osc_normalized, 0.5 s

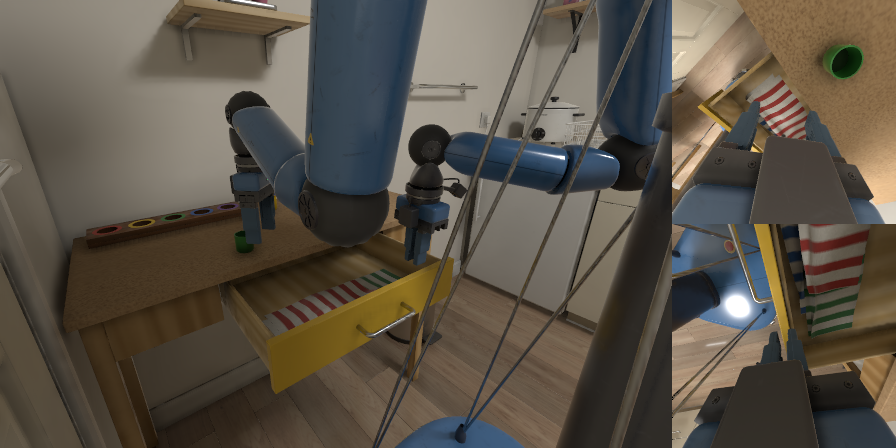R 256 -57 782, 5 0 -100, 100 0 5, 13. L 444 195 842, -1 0 -100, 71 -71 -1, 66. Base. Camera -128 412 1078, 77 -54 -36, -58 -81 -2

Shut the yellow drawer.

[-0.192, -0.066, -0.125, -0.002, -0.069, -0.001, 1.00, 0.230, 0.000, 0.026, -0.001, -0.007, -0.489, -0.41, 0.000, 0.000, 0.000]
